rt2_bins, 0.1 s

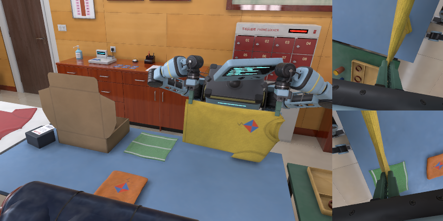R 454 -205 1064, 20 0 -98, 98 0 20, 4. L 454 224 1061, 20 1 -98, -98 0 -20, 4. Base. Camera 1609 32 1536, -87 -28 -41, -31 95 1

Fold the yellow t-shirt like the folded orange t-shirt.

0 134 128 122 129 130 128 253 134 128 122 129 131 128 253 128 128 128
